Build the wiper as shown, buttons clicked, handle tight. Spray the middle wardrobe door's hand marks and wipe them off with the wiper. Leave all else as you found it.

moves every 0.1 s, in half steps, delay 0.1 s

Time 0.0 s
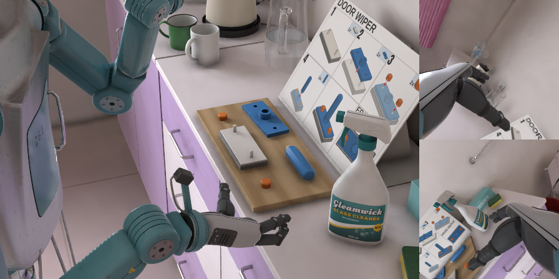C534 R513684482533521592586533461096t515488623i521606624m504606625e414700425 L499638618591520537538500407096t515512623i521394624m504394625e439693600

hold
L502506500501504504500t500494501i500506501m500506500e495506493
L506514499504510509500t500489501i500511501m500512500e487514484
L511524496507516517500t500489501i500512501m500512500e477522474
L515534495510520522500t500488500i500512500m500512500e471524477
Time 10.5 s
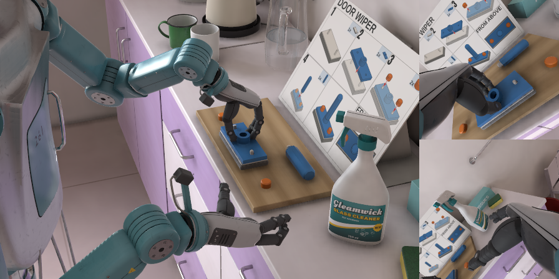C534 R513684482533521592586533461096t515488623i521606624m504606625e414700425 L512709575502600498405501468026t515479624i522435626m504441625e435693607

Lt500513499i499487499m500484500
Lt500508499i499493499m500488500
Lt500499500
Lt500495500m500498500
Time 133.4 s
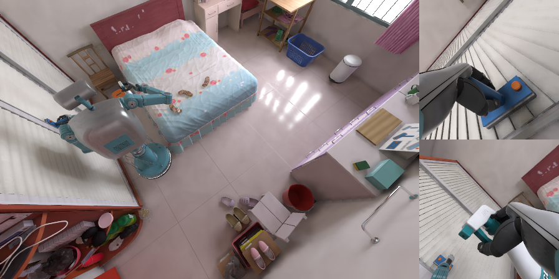C566 R274778508414499448448492585033t513521624i519574625m504563624e387775474 L135796430419500442558500419021t516474624i522438625m505438625e211812371

L427504584
L427504586
L427504586
L427504586
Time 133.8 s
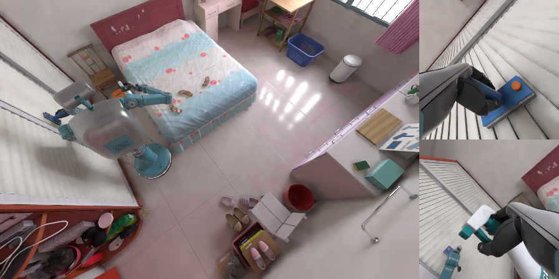C566 R274778508414499448449492585033t513521624i519574625m504563624e387775474 L122797449419500441559500419021t516474624i522438625m505438625e203808390

L427504584
L428504582
L437504569
L449502552
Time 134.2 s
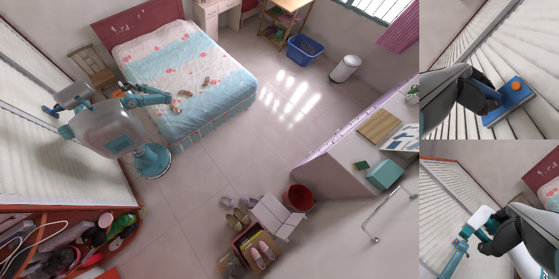C566 R274778508414499448449492585033t513521624i519574625m504563624e387775474 L108798468419500441559500419021t516474624i522438625m505438625e195795410

L469500526
hold
L491500495
hold
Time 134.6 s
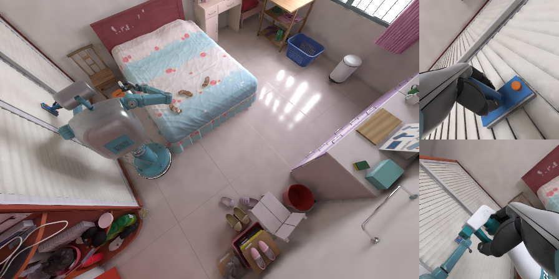C566 R274778508414499448449492585033t513520624i519574625m504563624e387775474 L104798473419500441559500419021t516474624i522438625m505438625e192785420

L493500495500500498500
R498494500 L507494507505500493500
R496488500 L528488519510502485500
R496484500e503484512 L553486531515504478500
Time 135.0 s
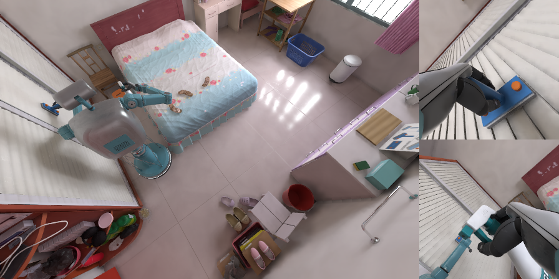C566 R273777508414499448448492585033t513521624i519574625m504563624e387775474 L105797474419504441559500419021t516474624i522437625m505438626e192785420

R498482502e502480514 L567484532519504472500
R498482502e502482514 L561486526522502470500e525508509
R496480502e503482512 L551490514522502470500e506506499
R496482502t503507499e501484512 L543492507522502470500e495506491
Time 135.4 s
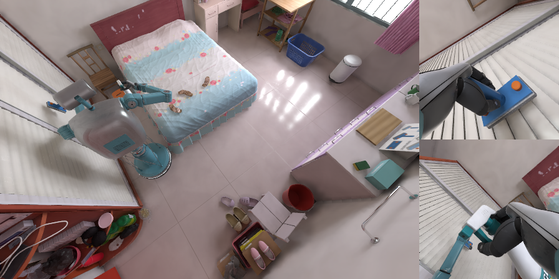C566 R273774508414499448448492585033t513520624i519574625m504563624e388771477 L118795481421529446556500417021t516474624i522437625m505438626e198788422

R496480502e501484512 L544492505522502468500e489504491
R496480500e501484512 L546494506520502468500e487502490
R496480500e501482512 L546494506520504470500t503467487m500513494e485498490
R498482502 L544494505522502470500e481496488
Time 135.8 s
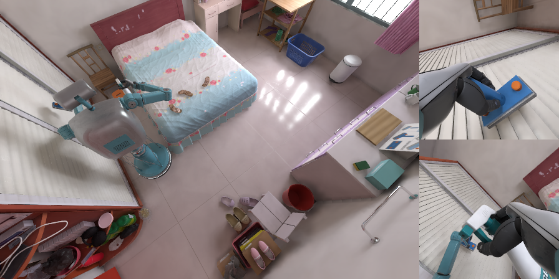C566 R272770509414499448448492585033t514520623i519574625m504563624e388768479 L128795483430555455554500416021t516474624i522437625m505438626e197789420

R498480502 L544496505522502468500e481496490
R496480502 L542496505522502468500e479496489
R496480502 L542496505522502468500e477496487
R496482502 L542496503522502468500e478494485
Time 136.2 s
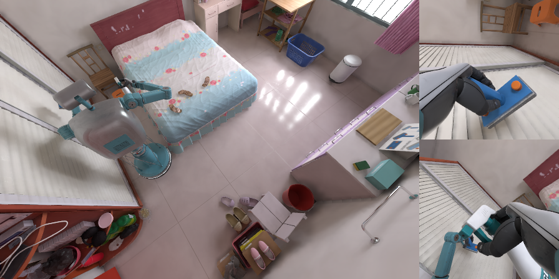C566 R271767509414499448448492585033t514520623i519574625m504563624e388766481 L138795485443576467552502415021t516474624i522437625m505438625e193789417

R496480502e499480512 L542494503522502468500e478494483
R496480502 L542496503522502468500e478496483
R498482502 L542498503522502468500e486502486
R498482502 L542498505520502468500e488502484
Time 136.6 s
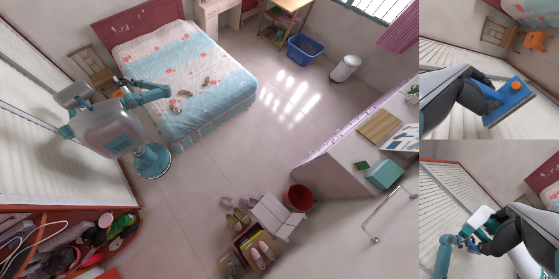C566 R270763510414499448448492585033t514520623i519574625m504563624e388763483 L148795486462591482551504414021t516474624i522437625m505438625e188788413

R496480502t501508499 L542498503520502468500e494504485
R496480502 L542498503522502468500e505514489
R496482502 L540498505522502468500e515518492
R498484502 L536498504517502474500e507514491
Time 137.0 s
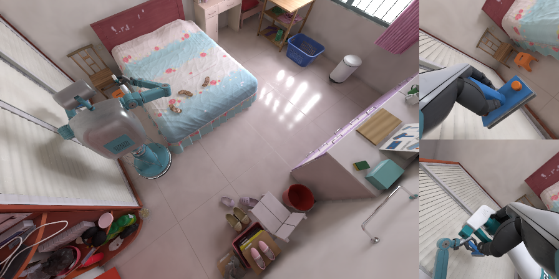C566 R269760510414499448448492585033t514520623i519574625m504563624e387761484 L158795488484599498550506414021t516474624i522438625m505438625e188790410

R498486500 L526498503514502482500e496506485
L514500500507502489500e494502487
Le497500496
hold
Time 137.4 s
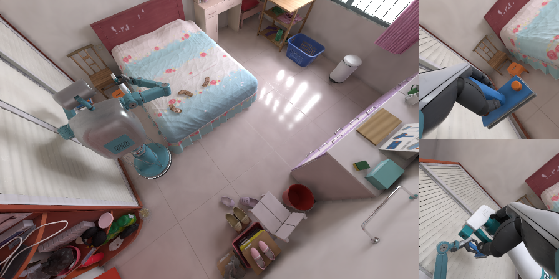C566 R269758510414499448448492585033t514520623i519574625m504563624e387759485 L163795489497600506550507414021t516474624i522438625m505438625e188792408

R500496500
hold
hold
hold
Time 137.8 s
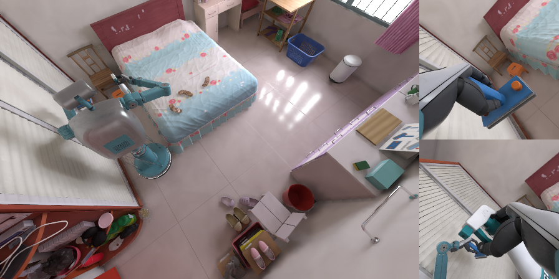C566 R269758511414499448448492585033t514520623i519574625m504563624e387759485 L163795489497600506550507414021t516474624i522438625m505438625e188792408

B497500501
B488499505
B475497511
B462494516
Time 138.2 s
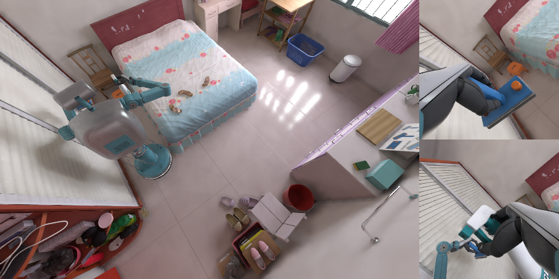C566 R269759508415499447448492585033t513520623i520574625m504563624e388759484 L164796485497600506551507414021t516474624i522437625m505438625e189792406

B451493520
B444492522
B442492524
B444492523
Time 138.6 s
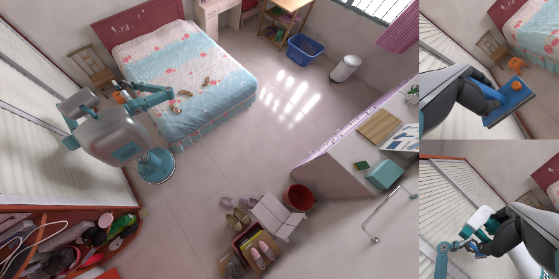C566 R277758489419499442442492581033t513520623i520574625m504563624e396759474 L174795460496600506556507418021t516474624i522438625m505438625e202792385

B449493521
B456494518
B467496514
B481497508
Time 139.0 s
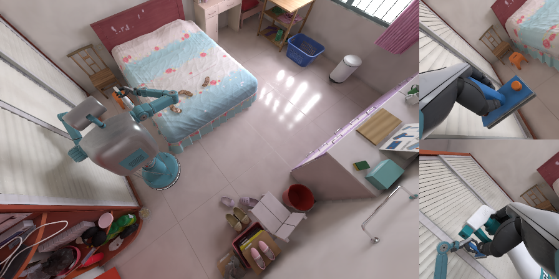C566 R286758472422499437437492578033t514520623i519574625m504563624e406759464 L185795436496600506561507421021t516474624i522438625m505438625e218792361

B493498504
B496497505
Rt500507500 B491494510
B483489518
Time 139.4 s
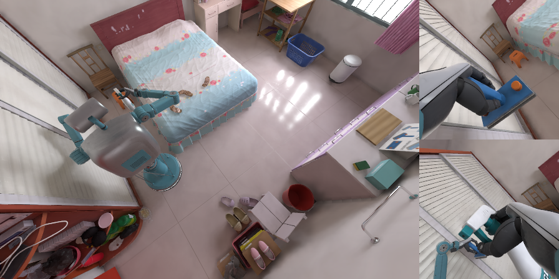C566 R287758469423499436436492576033t513521623i519574625m504563624e408759462 L186796431496600505563507422021t516474624i522437625m505438625e223792355

B475484525
Lt502467487 B469479531
B464475536
B459472542
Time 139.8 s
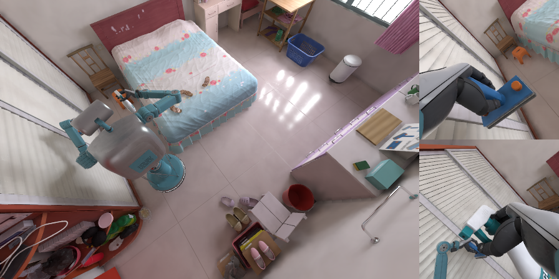C566 R291758462429499429430492571034t513520624i520574625m504563624e412759465 L194795416495600505569507428021t516474624i522438625m505438625e235792345

B455469547
Rt503508499 B451466551
B449464553
B447462556
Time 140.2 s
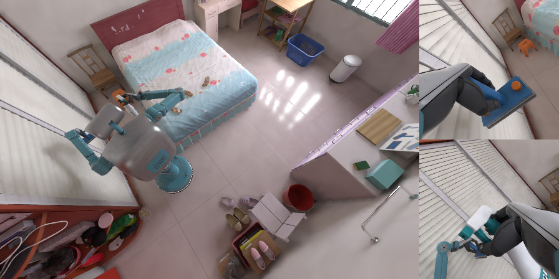C566 R300758450441499420420492559034t513520624i519574625m504563624e419759471 L211795390495600504579507439021t515474624i522438625m505438625e261792327

B445461558
B444460559
B444460558
B445461558
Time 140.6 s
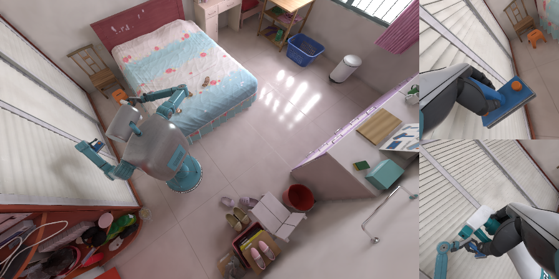C566 R313758438456499410411492544033t514520624i519574625m504563624e426759480 L237795363494600503589507454021t515474624i522438625m505438625e296792310

B447462556
B449464554
B451466551
B455469547
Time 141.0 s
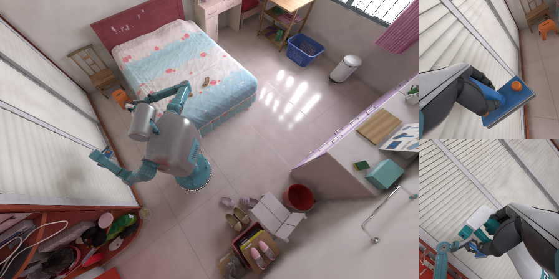C566 R327758430472499404404492528033t514520624i519574625m504563624e431759490 L265795343493600502595507470021t515474624i522438625m505438625e333792300

B459472542
B464475537
B470479532
B476484526
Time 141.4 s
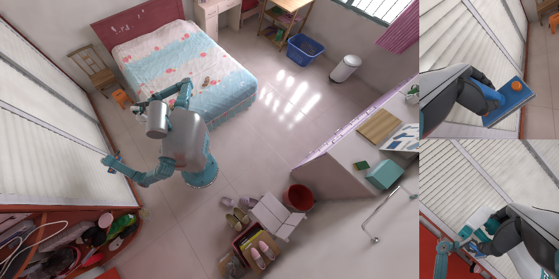C566 R339758425484499401402492516033t514520624i519574625m504563624e434759498 L288795330493600501598507482021t515474624i522438625m505438625e362792297

B482488519
B488492512
B494497505
B496499503
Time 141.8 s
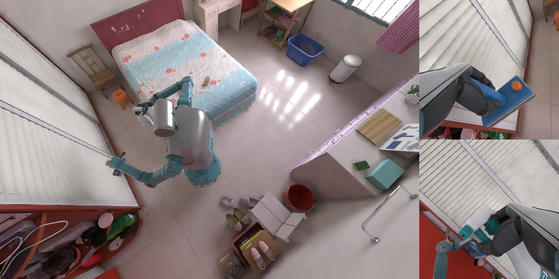C566 R344758423490499401401492510033t514520624i519574625m504563624e435759502 L297795326493600501599507488021t515474624i522438625m505438625e376792297

B492498506
B485496511
B478495516
B471493522
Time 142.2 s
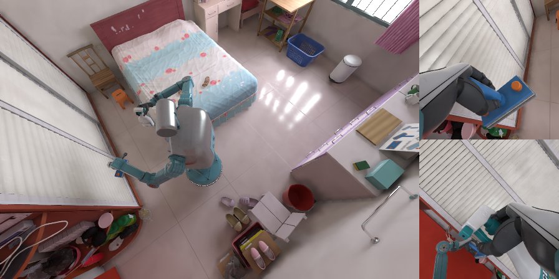C566 R346758421492499400401492508033t514520624i519574625m504563624e436759503 L303795323493600501599507490021t515474624i522438625m505438625e381792296

B465491527
R504496500 B459489530
B454487534
B450486538
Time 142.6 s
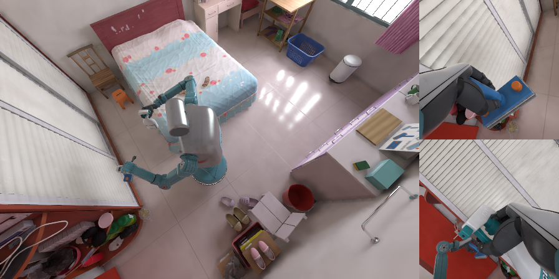C566 R359758415501499400400492499033t514520624i519574625m504563624e441759504 L324795314493600500600507499021t515474624i522438625m505438625e402792294

Rt501507499 B446485541
B442484544
B438482547
B436481549
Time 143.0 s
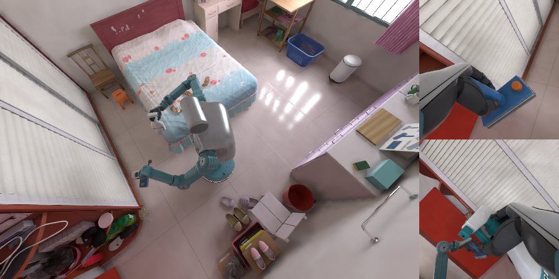C566 R379758409514499401401492486033t513520624i519574625m504563624e448759507 L357795303493600499599507512021t515474624i522438625m505438625e436792294

R502496502502500502500 B435481550
B433481551
B432481551
B433481551
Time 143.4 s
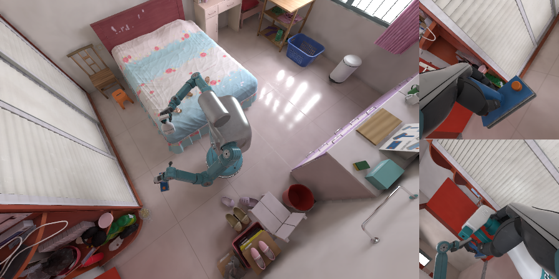C566 R403758404529499404405492471033t513520624i519574625m504563624e456759512 L399795297493600498596507527021t515474624i522438625m505438625e478792300

B434481551
B435481550
R500498500 B437482548
B440483545
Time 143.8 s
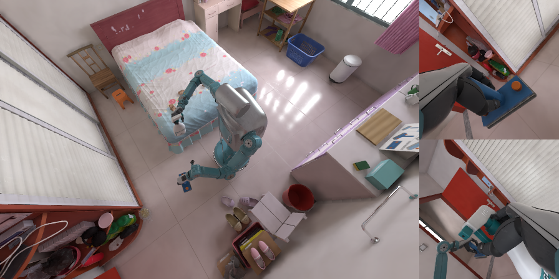C566 R428758404544499410411492456033t513520624i519574625m504563624e463759519 L440795297494600497591507542021t515474624i522438625m505438625e518792312

Li498517494m500514493 B443484543
B447485540
B452487536
B457488533
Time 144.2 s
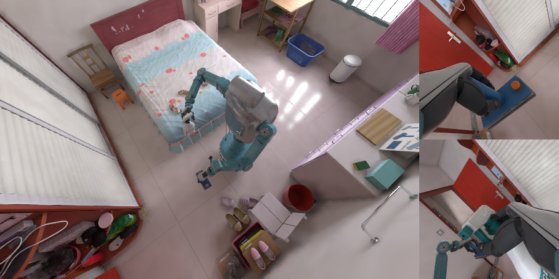C566 R449758406555499417417492445033t513520624i519574625m504563624e469759525 L475795302494600496584507553021t515474624i520437625m504438625e551792328

B462490529
B468492524
B474493519
B481495515
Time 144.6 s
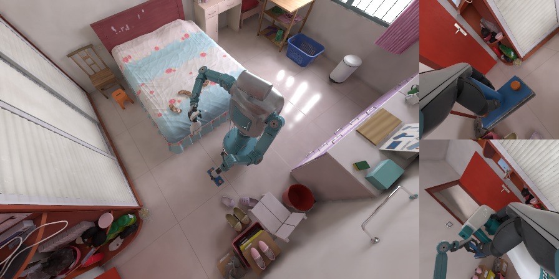C566 R462758409562499422422492438033t513520624i519574625m504563624e472759530 L497795308494600496579507560021t515474624i520437625m504438625e572792341

B487497510
hold
B497501503
B493504506
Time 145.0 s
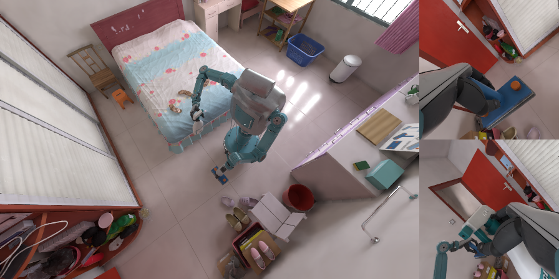C566 R466758411564499423423492436033t513520624i519574625m504563624e473759532 L503795310494600496578507562021t515474624i520437625m504438625e579792346

B486507511
Lt501467487 B479510516
B473512521
B468515526
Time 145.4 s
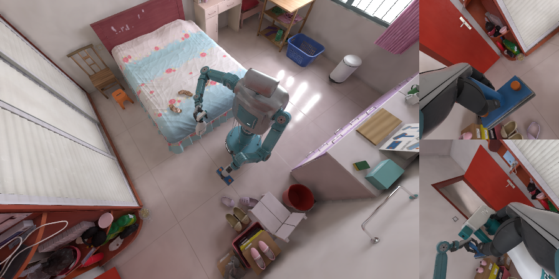C566 R475758408567499426426492433033t513520624i520574625m504563624e476759530 L516795309495600495575507565021t515474624i520437625m504438625e588792347

B462518531
B457520535
B452522538
B448524541
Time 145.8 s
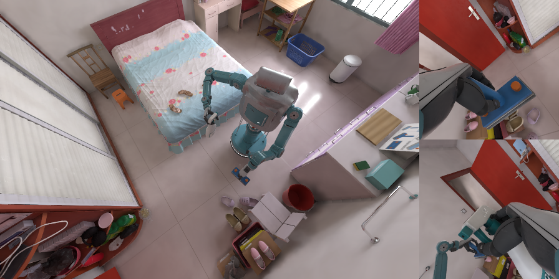C566 R498758403574499433433492426033t513520624i520574625m504563624e487759525 L549795309495600495568507573021t515474624i520437625m504438625e615792354

B445525545
B442526547
B440527549
B438528550
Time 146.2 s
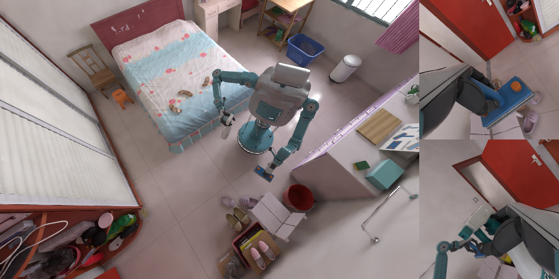C566 R532758401583499444444492417033t513520624i520574625m504563624e503759520 L595795315496600494558507581021t515474624i520437625m504438625e653792369

B436529551
B436529551
B437528551
Rt503508499 B438528550
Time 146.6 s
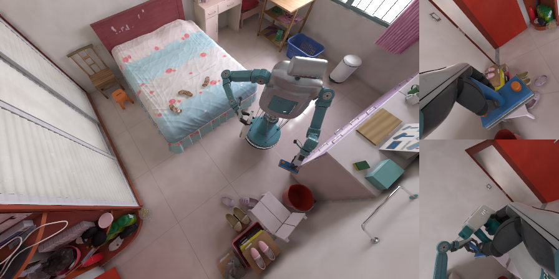C566 R570758405591499458458492410033t513520624i520574625m504563624e522759517 L646795329497600494544507590021t515474624i520437625m504438625e695792392

B439527549
B441526547
B444525545
B448524542
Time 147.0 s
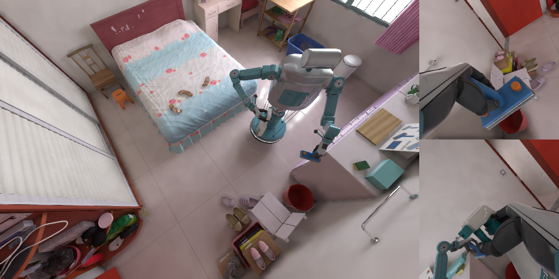C566 R604758414596499472472492404033t514520624i519574625m504563624e540759518 L691795351498600493530507595021t515474624i520437625m504438625e731792420

B453523539
B457520535
B462518531
B467516527
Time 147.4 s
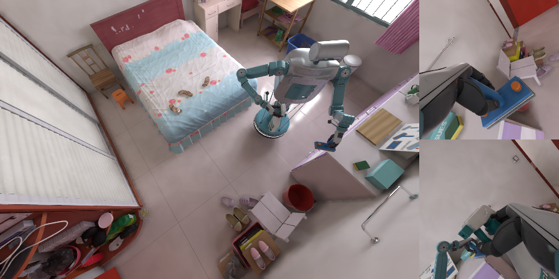C566 R630758424599499484484492402033t514520624i519574625m504563624e555759520 L724795371498600493519507598021t515474624i520437625m504438625e756792446

B473513522
B479510517
B486507512
Rt501507499 B492504507
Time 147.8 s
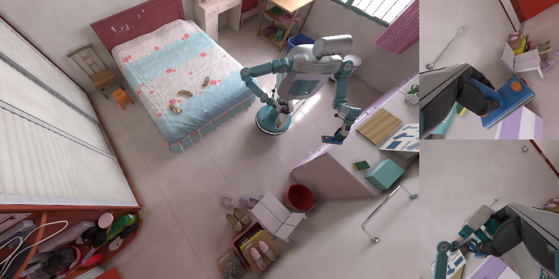C566 R644758431599499490490492401033t514520624i519574625m504563624e564759522 L741795385499600493512507599021t515474624i520437625m504438625e769792463

B498503504
Lt501468487 B500510508
B500522519
B498534531
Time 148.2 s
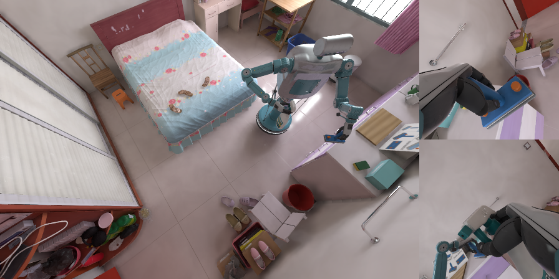C566 R649759430600499492492492401033t514520624i519574625m504563624e567759521 L747795386500600493510507599021t514474624i520437625m504438625e773792466

B497545540
B497553547
L502500500500500502500 B496559553
B495562556
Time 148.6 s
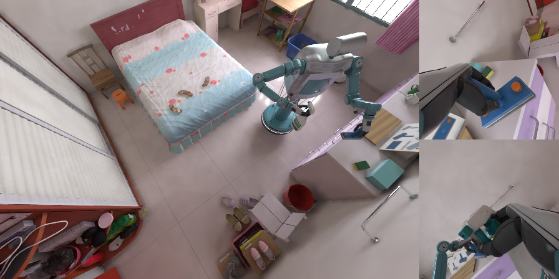C566 R685758425600499506505492400033t514520623i519574625m504563624e589759506 L788795394500600493497507600021t514474624i520437625m504438625e800792475

B495561556
B496558553
L496496502 B497553548
B498546541
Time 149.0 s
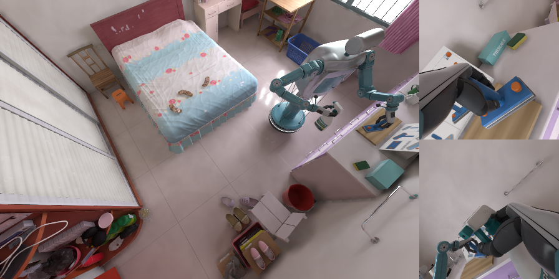C566 R733758426597499522522492403033t513520623i519574625m504563624e624759489 L839795413501600493480507598021t514474624i520437625m504438625e837792495

B498536533
B498525523
B499512512
hold
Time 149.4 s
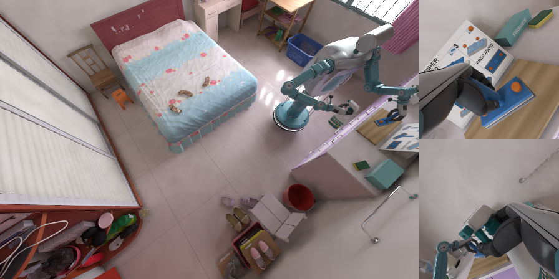C566 R758758430595499531531492405033t513520623i519574625m504563624e647759481 L865795427501600493471507595021t514474624i520437625m504438625e858792510

hold
hold
hold
hold
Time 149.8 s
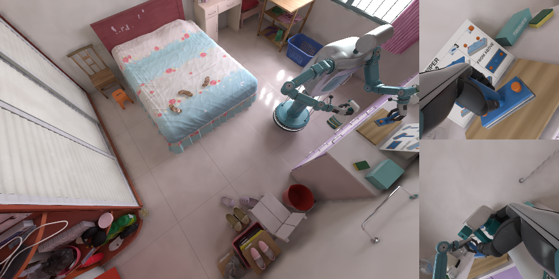C566 R757758429595499531531492405033t514520623i519574625m504563624e647759481 L864795427501600493471507595021t514474624i520437625m504438625e859792511

hold
R502496498500500500500
R516498486500504500500 L500498504500496500500
R532500468500508500500 L499500506502492500500
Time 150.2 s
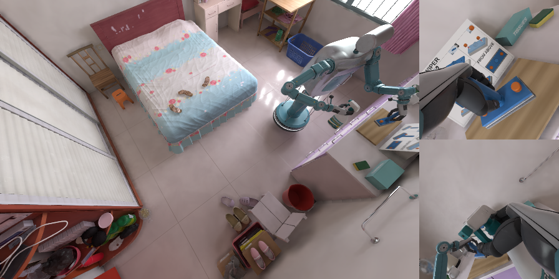C566 R758758429595499531531492405033t514520623i519574625m504563624e648759481 L865795427501600493470507595021t514474624i520437625m504438625e859792511

R548500451500510502500 L499502508502490500500
R560498441500512502500 L499500510502486500500
R566496436500514500500 L499500512502486502500
R568498434500514502500 L499500512502484502500
